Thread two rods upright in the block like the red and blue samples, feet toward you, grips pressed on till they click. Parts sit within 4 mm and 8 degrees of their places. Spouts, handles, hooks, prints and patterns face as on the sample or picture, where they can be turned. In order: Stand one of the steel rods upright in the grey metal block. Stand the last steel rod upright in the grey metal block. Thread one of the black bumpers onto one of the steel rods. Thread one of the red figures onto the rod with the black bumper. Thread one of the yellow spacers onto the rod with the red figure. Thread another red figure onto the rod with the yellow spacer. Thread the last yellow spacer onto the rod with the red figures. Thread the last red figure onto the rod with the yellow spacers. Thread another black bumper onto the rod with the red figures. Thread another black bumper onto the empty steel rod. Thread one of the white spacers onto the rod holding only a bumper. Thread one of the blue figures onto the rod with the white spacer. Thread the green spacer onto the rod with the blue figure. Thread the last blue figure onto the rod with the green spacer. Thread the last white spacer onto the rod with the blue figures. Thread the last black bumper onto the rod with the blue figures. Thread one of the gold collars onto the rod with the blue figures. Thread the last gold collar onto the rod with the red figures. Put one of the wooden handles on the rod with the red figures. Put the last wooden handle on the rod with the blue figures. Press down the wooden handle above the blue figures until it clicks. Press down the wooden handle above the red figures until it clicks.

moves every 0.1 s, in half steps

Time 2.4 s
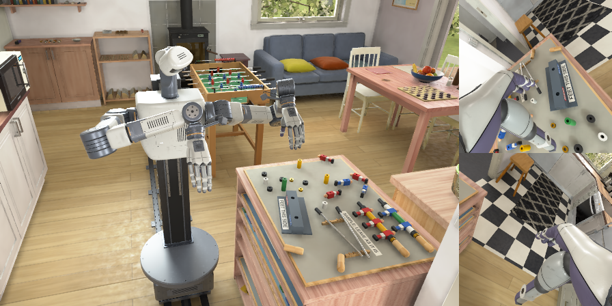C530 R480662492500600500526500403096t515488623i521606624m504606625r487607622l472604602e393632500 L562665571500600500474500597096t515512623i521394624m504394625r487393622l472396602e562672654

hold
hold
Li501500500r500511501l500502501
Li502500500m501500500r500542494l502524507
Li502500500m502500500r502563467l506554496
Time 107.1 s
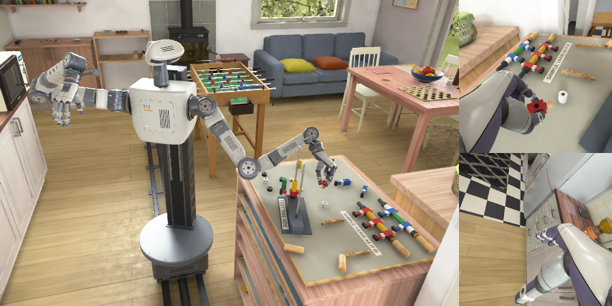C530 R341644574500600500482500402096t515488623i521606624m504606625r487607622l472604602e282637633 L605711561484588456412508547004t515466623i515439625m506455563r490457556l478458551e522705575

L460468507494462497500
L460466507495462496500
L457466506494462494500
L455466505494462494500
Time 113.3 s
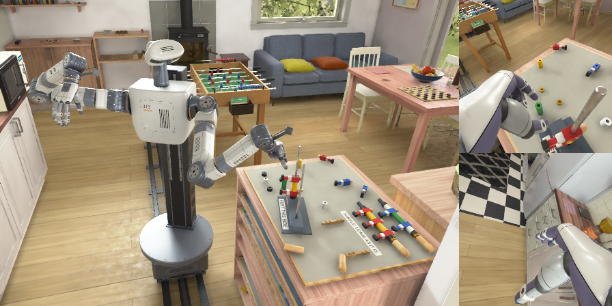C530 R340644574500600500482500402096t515488623i521606624m504606625r487607622l472604602e282637633 L561685561546588492485499401023t515479625i515427625m507456574r490460566l479461560e473698551

L526520601499506498500
L531530602499506498500
L535532600501504497500
L535534597501504497500
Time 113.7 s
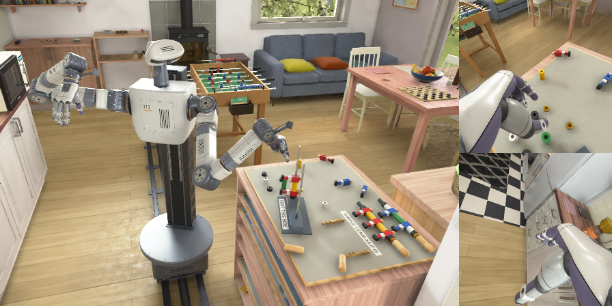C530 R341644574500600500482500402096t515488623i521606624m504606625r487607622l472604602e282637633 L566690580546588489480498402023t515479625i515427625m507456574r490460566l479461560e479704556

L536538595501504497500
L536540595501504497500
L535542593
L536544590501502497500e539530535
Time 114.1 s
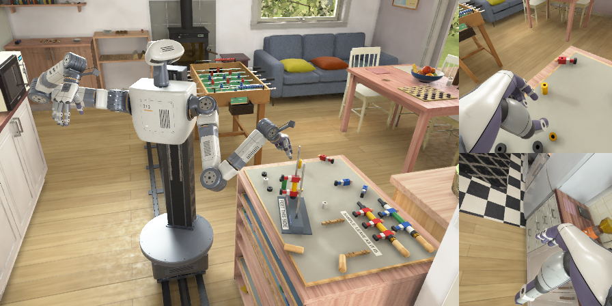C530 R341644574500600500482500402096t515488623i521606624m504606625r487607622l472604602e282637633 L574698600547587488477499403023t515479625i515427625m507456574r490460566l479461560e486710561

L538546589501504497500e537532541
L538548582501504497500e533530541
L535552572500504496500e525526539
L528546548499504498500e513522530
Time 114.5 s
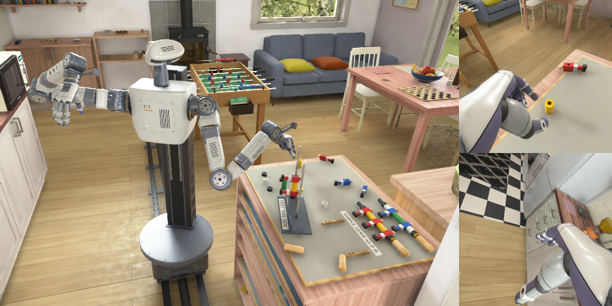C530 R341644574500600500482500402096t515488623i521606624m504606625r487607622l472604602e282637633 L583709620549586486474499403023t515479625i515427625m507456574r490460566l479461560e493716570

L519536526499504498500
L510520510
hold
hold
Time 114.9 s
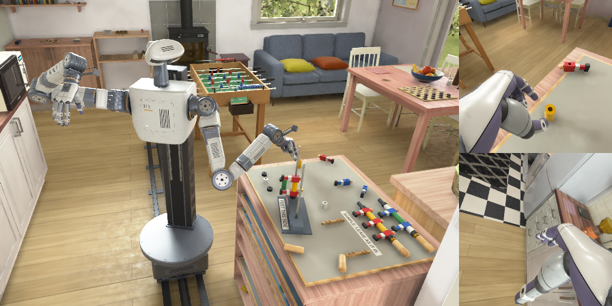C530 R341644574500600500482500402096t515488623i521606624m504606625r487607622l472604602e282637633 L586714624549586485472499404023t515479625i515427625m507456574r490460566l479461560e494718573

hold
L507512496
L516524491
L518528492
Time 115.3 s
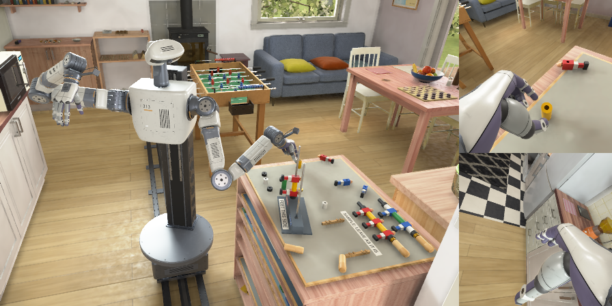C530 R341644574500600500482500402096t515488623i521606624m504606625r487607622l472604602e282637633 L587717623550586485472499404023t515479625i515427625m507456574r490460566l479461560e493719573

L517528493
L515526494
L511520496
L506510499
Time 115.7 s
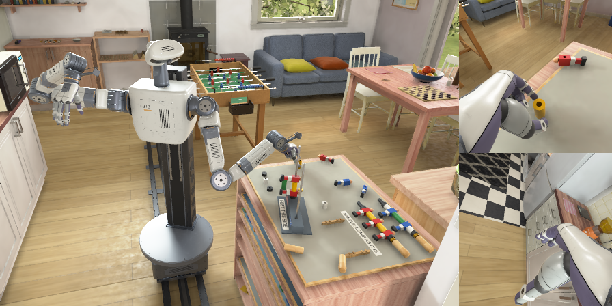C530 R341644574500600500482500402096t515488623i521606624m504606625r487607622l472604602e282637633 L590722622549586485472499404023t515479625i515427625m507456574r490460566l479461560e492719573

hold
hold
L500500500t500492500i500506500
Lt500486500i500512500
Li501512500
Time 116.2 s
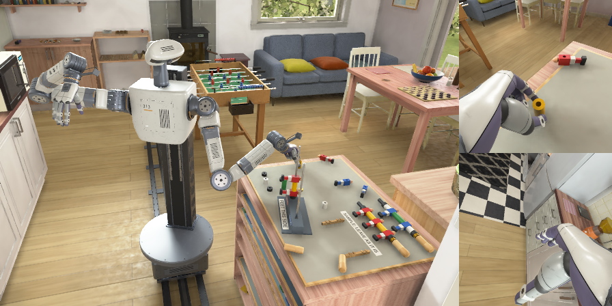C530 R341644574500600500482500402096t515488623i521606624m504606625r487607622l472604602e282637633 L591722622549586485472499404013t515472625i515433626m507456574r490460566l479461560e492719574

Lt500495500i500506500
Lt500498499i500502499
Lt501493498i501506498m500500498r500500498l500500499
Lt501492497i501508498m500500497r500500497l500500497
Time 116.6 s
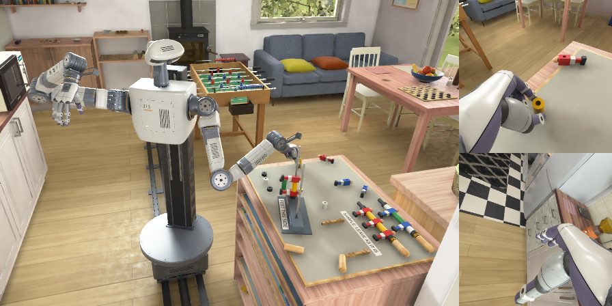C530 R341644574500600500482500402096t515488623i521606624m504606625r487607622l472604602e282637633 L591722622549586485472499404007t515468625i515437625m507456573r490460565l479461559e492719574

Lt501492498m500500497r500500497
Lm500500497r500500497l501500497
Lm500500497r500500497
Lm500500497r500500497l501499498
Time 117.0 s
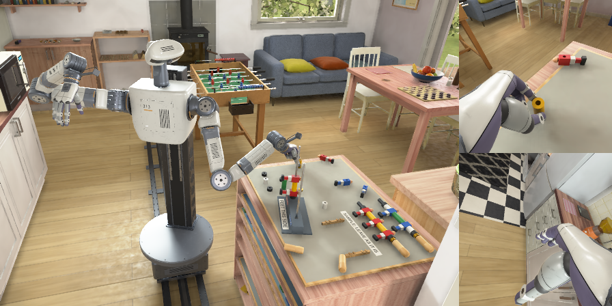C530 R341644574500600500482500402096t515488623i521606624m504606625r487607622l472604602e282637633 L591722622549586485472499404007t515468625i515437626m507456570r490460561l479460555e492719574

L500496500m500500497r500499497l500500498
L498478497502502499500
L492458491502504499500m500500497r500499498l500499498
L480440470505508497500e496494489
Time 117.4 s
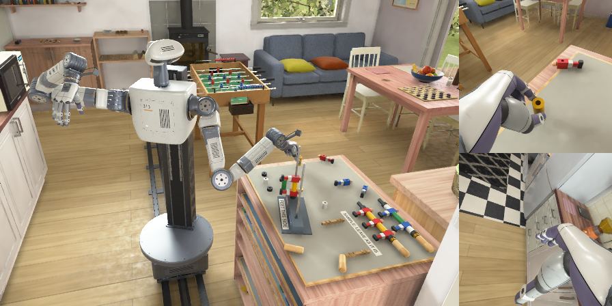C530 R341644574500600500482500402096t515488623i521606624m504606625r487607622l472604602e282637633 L589716620550585485470500404007t515468625i515437626m507456566r490459558l479459553e493718573

L466430448506510494500e477494483
L456430435508512493500m500500499r500499499
L454430432508512491500
L457432430507510492500
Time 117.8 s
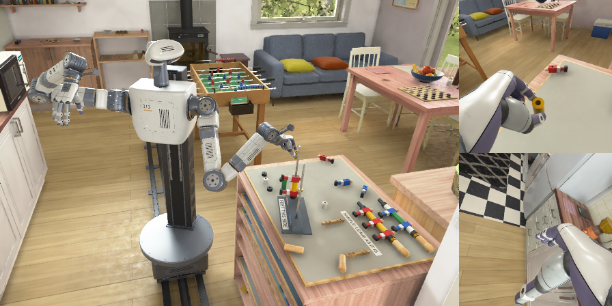C530 R341644574500600500482500402096t515488623i521606624m504606625r487607622l472604602e282637633 L580701607553583486463508408007t515468625i515437626m507456565r490458557l479459552e486717568

L459432429506510494500
L464432430504514495500e481478474
L468430428502516496500e488472472
L472428428500516500500e498462464
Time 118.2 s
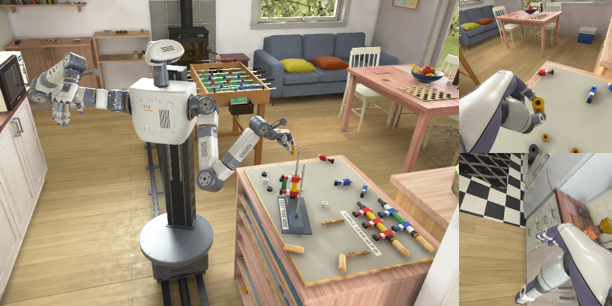C530 R341644574500600500482500402096t515488623i521606624m504606625r487607622l472604602e282637633 L573686591554582483454512412007t515468625i515437626m507456565r490458557l479459552e481712562

L476428426498516501500e504452459
L480428426498518504500e507446457
L483426427496520505500
L484426428496520505500
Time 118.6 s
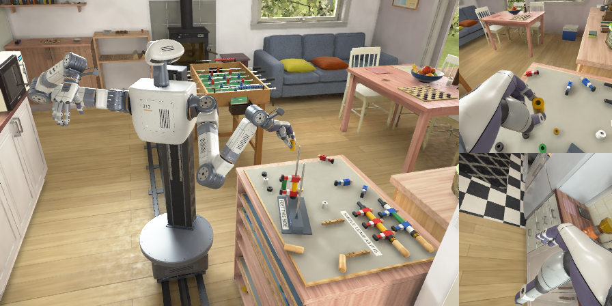C530 R341644574500600500482500402096t515488623i521606624m504606625r487607622l472604602e282637633 L568670575549583474443509419007t515468625i515437626m507456565r490458557l479459552e482700553

L486426427495520507500
L489426425496522509500
L492426426496524509500
L496432429495526507500
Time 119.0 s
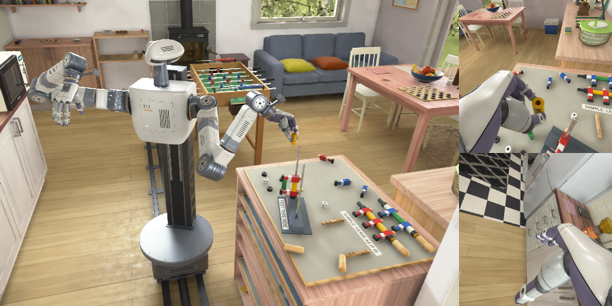C530 R341644574500600500482500402096t515488623i521606624m504606625r487607622l472604602e282637633 L566656561540585466431503427007t515468625i515437626m507456565r490458557l479459552e483683544

L499442434495526507500
L501464453499522505500
L505482472499518503500e494468490
L505494488e493484495
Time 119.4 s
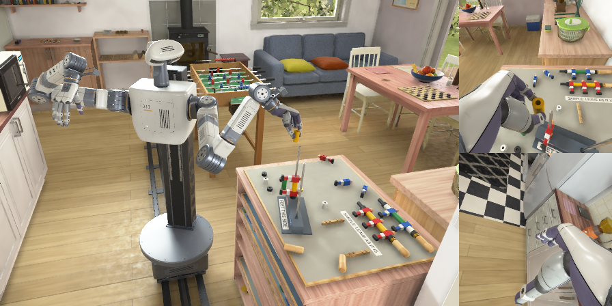C530 R341644574500600500482500402096t515488623i521606624m504606625r487607622l472604602e282637633 L566647550530586459420499440007t515468625i515437626m507456565r490458557l479459552e483672540

hold
hold
hold
L506504490499500498500
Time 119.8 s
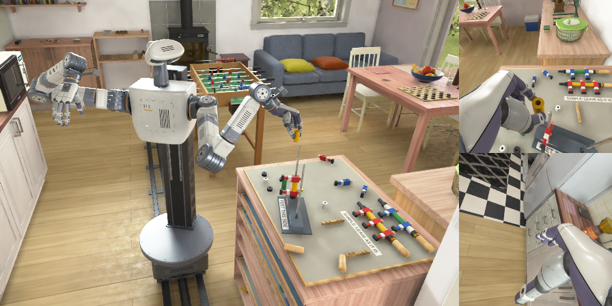C530 R341644574500600500482500402096t515488623i521606624m504606625r487607622l472604602e282637633 L566647549530586458420499440007t515468625i515437626m507456565r490458557l479459552e483671540

L511508480
L514510476498502497500
L513510479
L506512487
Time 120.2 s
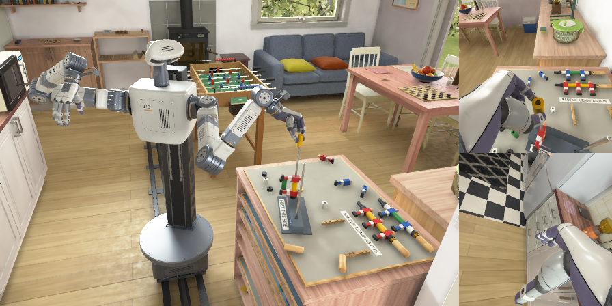C530 R341644574500600500482500402096t515488623i521606624m504606625r487607622l472604602e282637633 L569650545531585457419500441007t515468625i515437626m507456565r490458557l479459552e483673541

L502516496
L500524500502502499500
L498532501502504499500
L500552500500506500500
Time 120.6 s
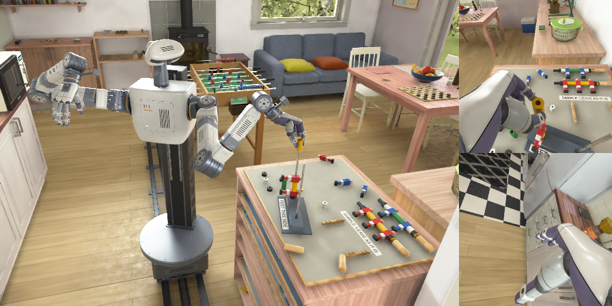C530 R341644574500600500482500402096t515488623i521606624m504606625r487607622l472604602e282637633 L569656544531585457418501443007t515468625i515437626m507456565r490458557l479459552e481677542

L501574502500506500500
L501590502500508500500
L500594500500510500500
L500588500500510500500
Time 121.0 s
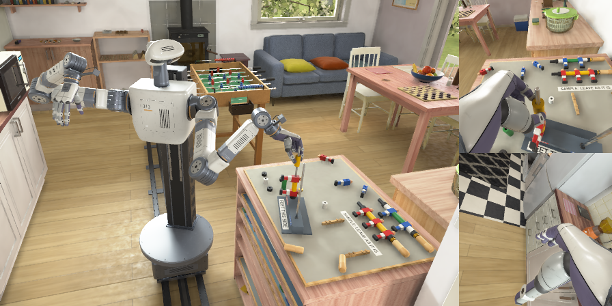C530 R341644574500600500482500402096t515488623i521606624m504606625r487607622l472604602e282637633 L569675544528585455415501448007t515468625i515437626m507456565r490458557l479459552e475690546

L501574502500508500500
L501554502
L501532502500502500500t500495498i501506498
L500516500t500498500i500502500
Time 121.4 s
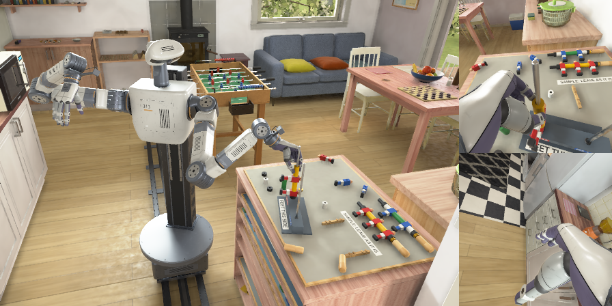C530 R341644574500600500482500402096t515488623i521606624m504606625r487607622l472604602e282637633 L569685545526585454413501451007t515468624i515437625m507456565r490458557l479459552e471697551

Lt500501500i500499500
Lt500503500i500497500
Lt500505500i500495500
Lt500509500i500491500m500501503r500500503l500502502
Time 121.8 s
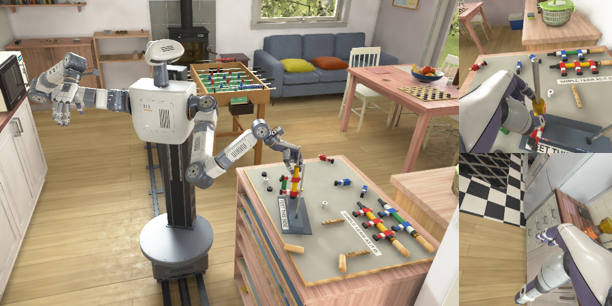C530 R341644574500600500482500402096t515488623i521606624m504606625r487607622l472604602e282637633 L569685545526585454413501451013t515473625i515433626m507456565r490458558l479459552e471698551

Li500494500m500502504r500501504l501503503
Lt500504500m499500506r500501503l500501505
Lm499500506r500502504l500500504
hold
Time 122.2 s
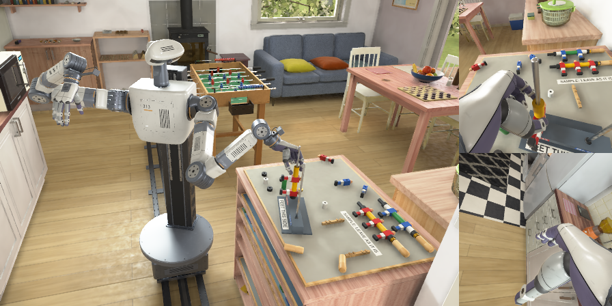C530 R341644574500600500482500402096t515488623i521606624m504606625r487607622l472604602e282637633 L569685545526585454413501451021t515478625i515428626m506457572r490460563l478461558e471698551

Lr500500502l500500502
Lm500499501r500500502
Lm500499501
Lr500500502
hold
L498500504
L489500520500498500500
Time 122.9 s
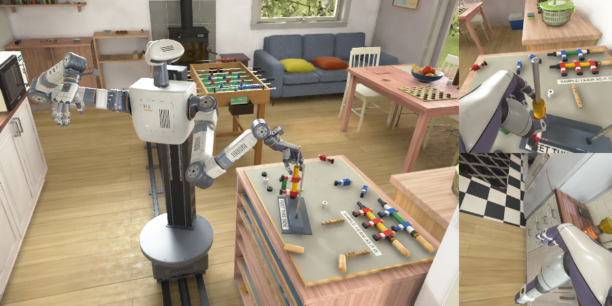C530 R341644574500600500482500402096t515488623i521606624m504606625r487607622l472604602e282637633 L569685545527585454413501451021t515478625i515428626m506456574r490460566l478461559e471698551

L484504540502496499500e494514510
L496522560502494499500e501528518
L511542575503492498500e508538526
L526554582503490498500e515542530
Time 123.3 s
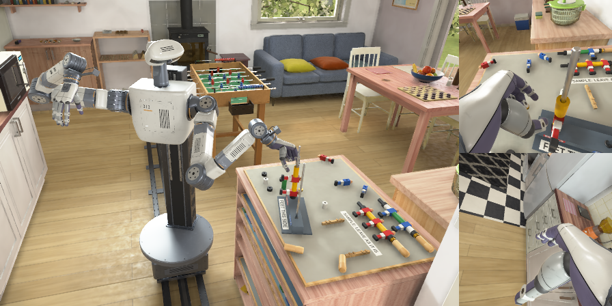C530 R340644574500600500482500402096t515488623i521606624m504606625r487607622l472604602e282637633 L568689557529585457415502447021t515478625i515428626m506456574r490460566l478461559e471703555

L533558580503492498500e520542535
L536560578503492498500
L539562579505492497500
L539558575503492498500
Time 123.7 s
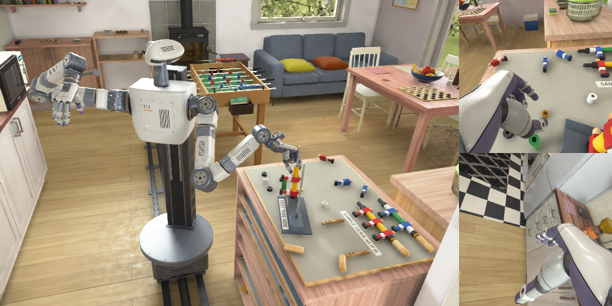C530 R341644574500600500482500402096t515488623i521606624m504606625r487607622l472604602e282637633 L576702574533586461418505442021t515478625i515428626m506456574r490460566l478461559e475712562

L535552565503494498500
L528542553503496498500
L518528536502496499500
L508514518
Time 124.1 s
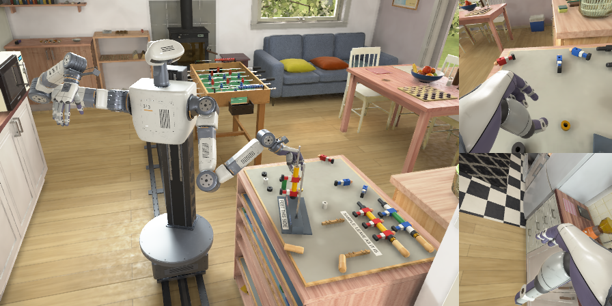C530 R341644574500600500482500402096t515488623i521606624m504606625r487607622l472604602e282637633 L582711586535586463421507440021t515478625i515428626m506456574r490460566l478461559e479717568

hold
hold
hold
R500498500 L500498500
R500490500e500490500 L500490500e500494504
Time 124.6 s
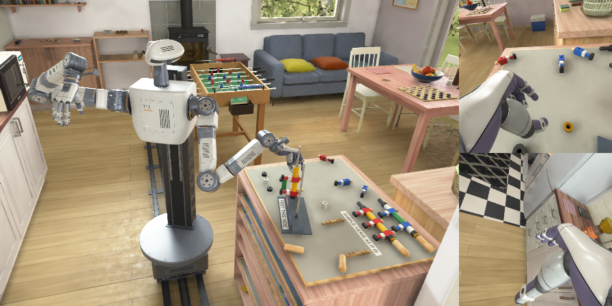C530 R341644574500600500482500402096t515488623i521606624m504606625r487607622l472604602e282637633 L582712586535586464421507439021t515478625i515428626m506456574r490460566l478461559e479717568

R500478500e500478500 L500478500e500482504
R500468500e500466500 L500468500e499468503
R500458500e500460500 L500460500e500460500
R500450500e501454497 L500450500e503456498
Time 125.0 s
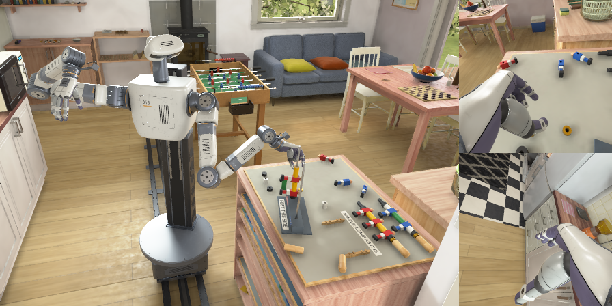C530 R341637574500600500482500402096t515488623i521606624m504606625r487607622l472604602e282630633 L582705586536586464421507439021t515478625i515428626m506456574r490460566l478461559e480711569

R500448500e501454495 L500448500e505454497
R500450500e501454497 L500450500e505454497
R500456500e500456500 L500456500e502456499
R500458500e500458500 L500458500e500458500
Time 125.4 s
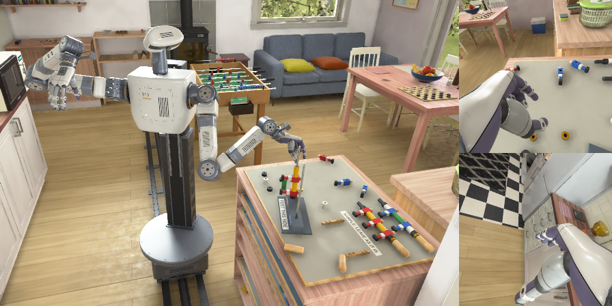C530 R341626574500600500482500402096t515488623i521606624m504606625r487607622l472604602e282621632 L582694586535586464421507439021t515478625i515428626m506456574r490460566l478461559e480702568

R500462500e500460500 L500460500e498458501
R500462500e500460500 L500460500e498458501
R500458500e500458500 L500458500e500458500
R500456500e500456500 L500456500e500458500
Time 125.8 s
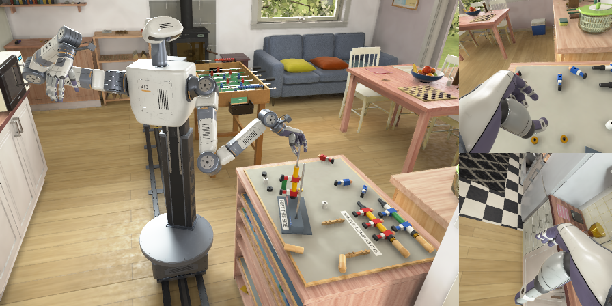C530 R341617574500600500482500402096t515488623i521606624m504606625r487607622l472604602e282612632 L582685586535586464421507439021t515478625i515428626m506456574r490460566l478461559e480693568

R500456500e500456500 L500456500e500456500
R500458500e500456500 L500458500e500456500
R500458500e500458500 L500460500e498458501
R500458500e500458500 L500460500e500458500
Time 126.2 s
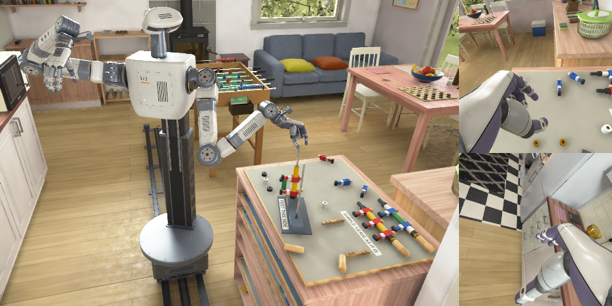C530 R341608574500600500482500402096t515488623i521606624m504606625r487607622l472604602e282602632 L582676586535586464421507439021t515478625i515428626m506456574r490460566l478461559e480683568

R500458500e500458500 L500458500e500458500
R500458500e500458500 L500456500e500458500
R500460500e500458500 L500458500e500458500
R500460500e499458503 L500460500e498458501
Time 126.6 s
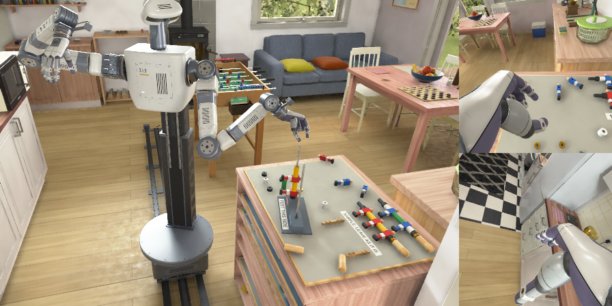C530 R341599574500600500482500402096t515488623i521606624m504606625r487607622l472604602e282593632 L582667586535586464421507439021t515478625i515428626m506456574r490460566l478461559e480674568

R500468500e499460505 L500468500e493462504
R500478500e499470505 L500478500e493470504
R500488500 L500488500e497484502
hold
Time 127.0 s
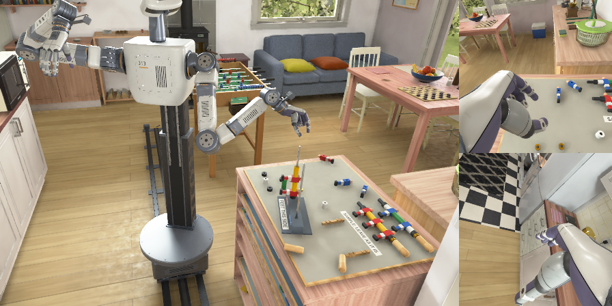C530 R341594574500600500482500402096t515488623i521606624m504606625r487607622l472604602e282587633 L582662586535586464421507439021t515478625i515428626m506456574r490460566l478461559e479668569

hold
L509514516502498499500
L520528535
L532544555502496499500
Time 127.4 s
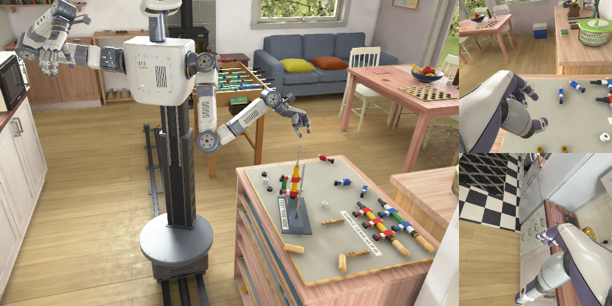C530 R340594574500600500482500402096t515488623i521606624m504606625r487607622l472604602e282587633 L584665590536586465421508439021t515478625i515428626m506456574r490460566l478461559e480670571

L540554569502494499500
L545560573502492499500
L546562575503492501500
L546562575503492501500
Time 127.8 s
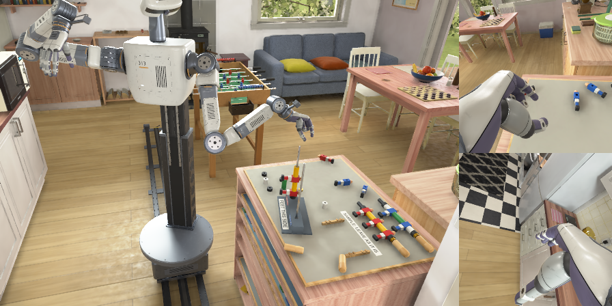C530 R341594574500600500482500402096t515488623i521606624m504606625r487607622l472604602e282587633 L593677605538587468424509435021t515478625i515428626m506456574r490460566l478461559e487675580

R500500500 L546560572503494501500
L547562574501494502500
L547562574501492502500
L549562573501492502500
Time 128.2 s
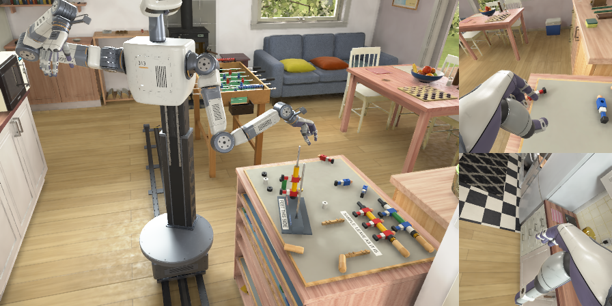C530 R341594574500600500482500402096t515488623i521606624m504606625r487607622l472604602e282587633 L604691621538588470428508432021t515478625i515428626m506456574r490460566l478461559e495678590

L550562570501492502500
L550564570501492502500
L549562569501492502500
L549562564501492502500
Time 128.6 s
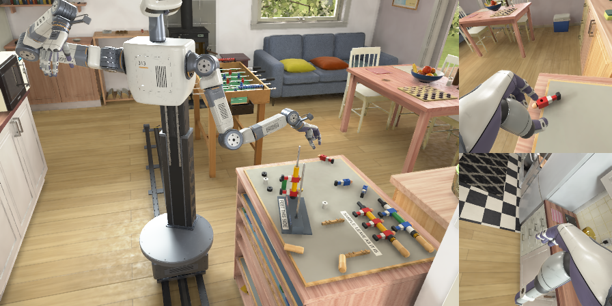C530 R341594574500600500482500402096t515488623i521606624m504606625r487607622l472604602e282587633 L614705636538588472431507428021t515478625i515428626m506456574r490460566l478461559e504679600

L546562556502492503500
L534552536504492502500
L524538518503492501500
L512520505
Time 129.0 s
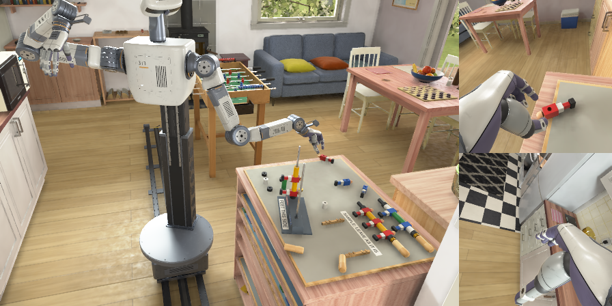C530 R341594574500600500482500402096t515488623i521606624m504606625r487607622l472604602e282587633 L622716645538589475435507424021t515478625i515428626m506456574r490460566l478461559e511678606

hold
hold
hold
L505512497
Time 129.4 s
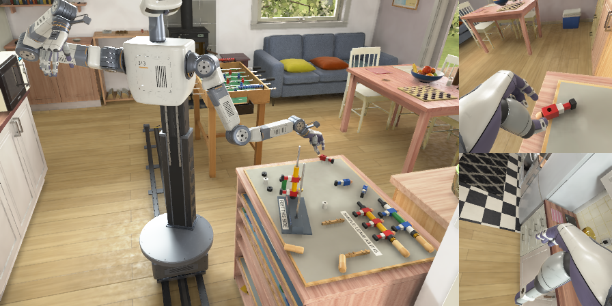C530 R341594574500600500482500402096t515488623i521606624m504606625r487607622l472604602e282587633 L623717645539589476436507424021t515478625i515428626m506456574r490460566l478461559e512677606

L512526493500502500500
L516532491
L514530492
L511526491
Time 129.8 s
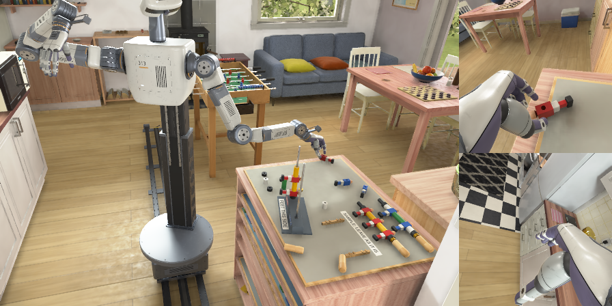C530 R341594574500600500482500402096t515488623i521606624m504606625r487607622l472604602e282587633 L626723644538589476435507424021t515478625i515428626m506456574r490460566l478461559e514677608

L508520493
L505512497
L502504499
hold
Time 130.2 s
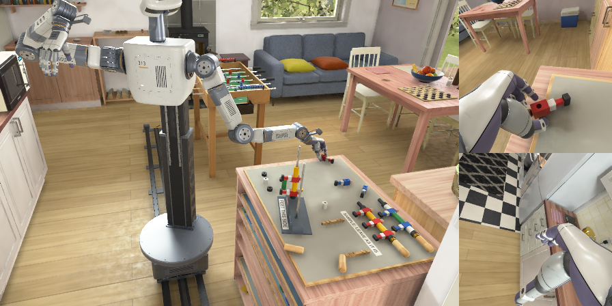C530 R341594574500600500482500402096t515488623i521606624m504606625r487607622l472604602e282587633 L627725643538589475435507424021t515478625i515428626m506456574r490460566l478461559e515676608

Lt500493500i500507500
Lt500487500i500513500
Lt500486500i500514500
Lt500494498i500506498
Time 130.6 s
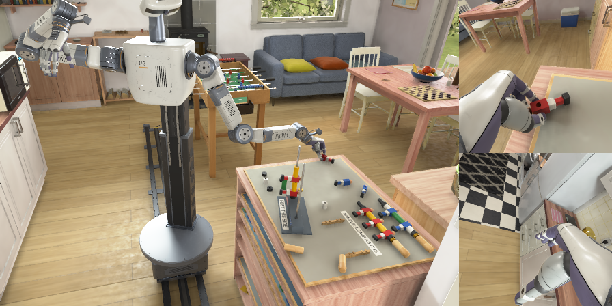C530 R341594574500600500482500402096t515488623i521606624m504606625r487607622l472604602e282587633 L627725643538589476435507424007t515469625i515438627m506456574r490460566l478461559e515676608

Lt501486495i502513495m500500498r500499498l501500498
Lt502479492i504520492m500500497r500500497
Lt501486496i502512496m500500497l501499497
Lt501487496m500500497r500500497
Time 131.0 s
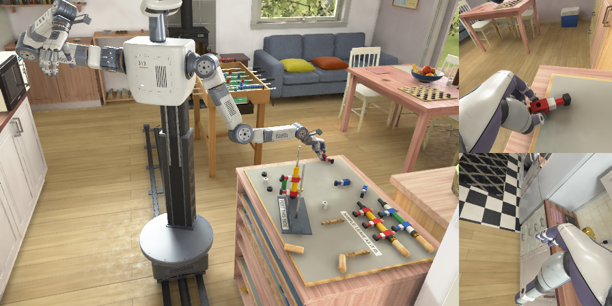C530 R341594574500600500482500402096t515488623i521606624m504606625r487607622l472604602e282587633 L627726643538589476435507424005t515468624i516439625m506456571r491460563l479460556e515676608

Lm500500497r500500497l500500498
Lm500500497r500500497l500500498
hold
L500496500500502500500m500500497r500500497l500499498
L501480502500508500500
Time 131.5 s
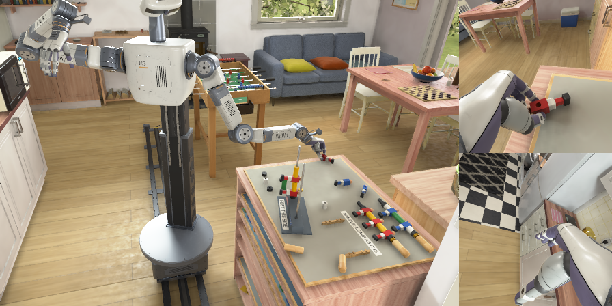C530 R341594574500600500482500402096t515488623i521606624m504606625r487607622l472604602e282587633 L627725643538589475435507425005t515468624i516439625m506456567r491460560l479460554e514676608

L500462500500516500500m500500497r499499498l500499498
L496450493500526500500
L490444483500534500500m500500497r500499499l500499498
L482436469499538498500t502486496i502514496m500499498r500499499
